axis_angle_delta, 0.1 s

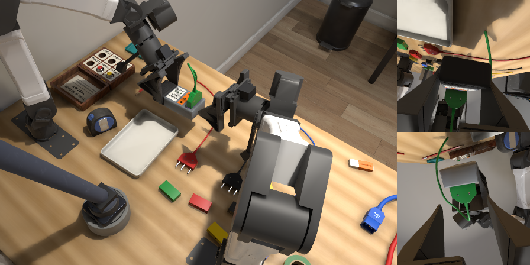R 319 -48 133, 3 97 -23, -100 4 5, 70. L 316 91 85, -1 -70 -71, 100 4 -5, 62. Camera -146 -306 742, 51 31 -81, 60 -80 7

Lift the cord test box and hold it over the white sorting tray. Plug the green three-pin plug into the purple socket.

right position: 0.0 -3.2 1.2; rotation: -0.02 -0.05 -1.00 3.1; gripper: 7.3
left position: -1.1 -0.4 0.1; rotation: 0.45 0.23 0.86 5.7; gripper: 5.2
